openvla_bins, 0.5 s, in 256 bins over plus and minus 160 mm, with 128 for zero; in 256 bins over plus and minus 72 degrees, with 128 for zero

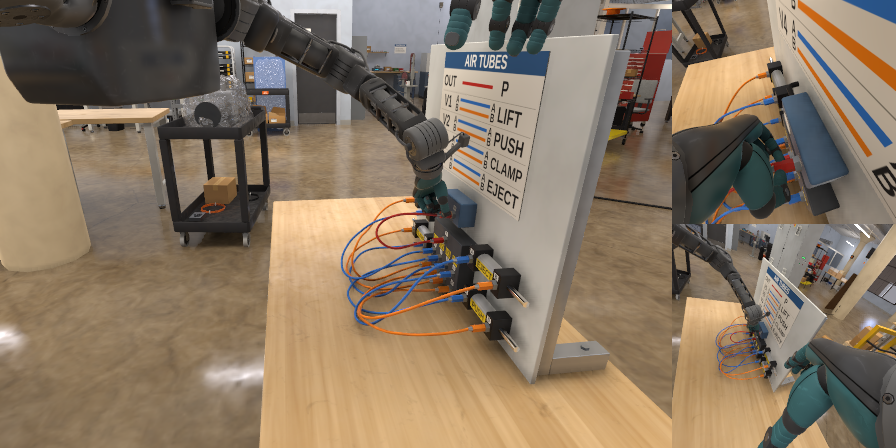R 120 -154 332, -15 87 47, 60 -30 74, 96, tips 15 -12 123, 21 106 124, 4 106 125, -13 107 122. L 262 -12 983, 41 90 11, 18 4 -98, 0, tips 13 -37 105, 18 -59 108, 6 -45 63, -10 -44 55. Base. Camera 575, 0 -92 -38

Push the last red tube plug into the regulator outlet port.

128 128 128 128 128 128 255 128 128 128 128 128 128 128 128 128 128 128 128 114 135 127 128 127 132 0 128 128 128 128 128 128 128 128 128 128 128 128 128 128 128
